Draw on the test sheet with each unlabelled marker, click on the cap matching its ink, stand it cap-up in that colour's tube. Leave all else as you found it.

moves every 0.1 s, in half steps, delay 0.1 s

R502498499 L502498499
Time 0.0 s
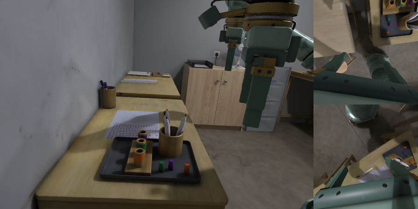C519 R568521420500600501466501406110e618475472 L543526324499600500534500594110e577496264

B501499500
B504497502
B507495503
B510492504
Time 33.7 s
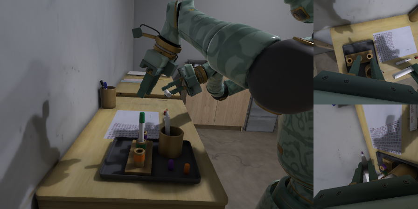C519 R512548425413547487549584477014e591562485 L497539384463592516542501591028e543509312

R475532576425552479500 L517570589494500487500
R467544577428554480500 L518572591494500489500
R454562577428556482500 L520578590496500489500
R445576574431556483500 L519586588496500489500
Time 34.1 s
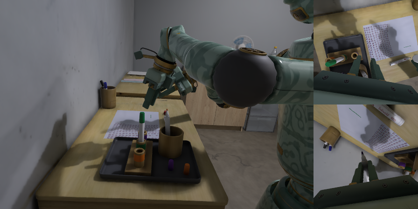C519 R505557442417556491539545420014e597570482 L501556404472595512542501591028e537515330

R441580564440550486500 L516600579494500489500
R444574553453542491500 L514604565497500491500
R457556534470528493500 L510582543
R472536516486514496500 L507552521499500498500
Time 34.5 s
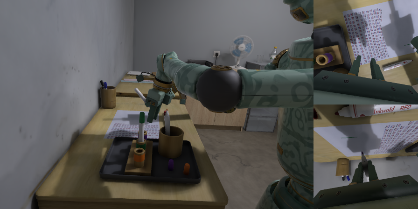C519 R492574455421562495509503400014e597572477 L504577420480598508542501591028e537525346

R487516504 L504522507
R496504499501500502500 L501506502
hold
hold
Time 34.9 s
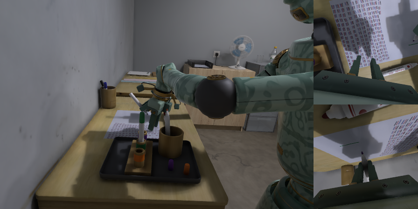C519 R490578456422562496505500400014e597572477 L504582421480598508542501591028e538527348

hold
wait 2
R502504499 L502508499
R502512499 L502518499502502499500
R502520499 L502524499
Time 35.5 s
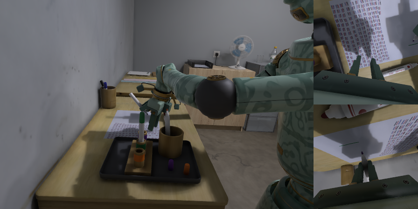C519 R490579456422562496505500400014e598573477 L504583421480598508542501591028e538529347

R500520500 L501522497
R499512504501502502500 L502512499
R500506513 L502504499
R500502525
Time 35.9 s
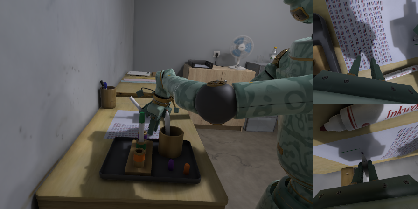C519 R490582457421561496505500400014e599573477 L504587421480598509543500590028e538530347

R500500538
R500500542
R499500540 L502504499500500500500
R498498530
